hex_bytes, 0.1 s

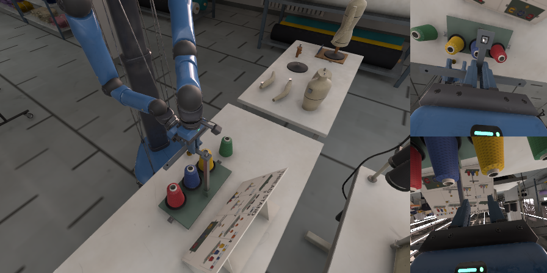R -49 678 569, 69 53 -50, 58 0 81, 40. L -49 589 487, 0 100 0, -59 0 -81, 13. Base. Camera 884, -1 74 68, 100 1 0

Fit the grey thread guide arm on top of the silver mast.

90786681B7D396A7E360B800800800800800800A35800800800
